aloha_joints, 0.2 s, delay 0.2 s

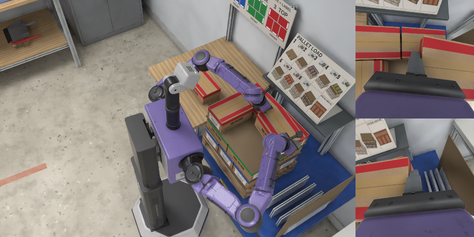R joints 127 73 72 123 49 74 34, 564 -272 388, 78 6 -62, 5 -100 -4, 0. L joints 116 14 87 90 50 97 48, 564 -43 386, 61 -6 -79, -4 -100 5, 0. Torso joints 682. Base. Camera -242 -836 1705, 21 56 -80, 93 -37 -2
[2.020, 0.244, 1.515, 1.578, 0.864, 1.686, 0.837, 0.00, 2.217, 1.281, 1.250, 2.144, 0.853, 1.288, 0.589, 0.00, 0.682, 0.000, 0.000, 0.000]

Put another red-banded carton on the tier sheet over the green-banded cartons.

[1.996, 0.262, 1.541, 1.585, 0.885, 1.624, 0.771, 0.01, 2.249, 1.281, 1.242, 2.216, 0.757, 1.401, 0.697, 0.00, 0.682, 0.000, 0.000, 0.000]
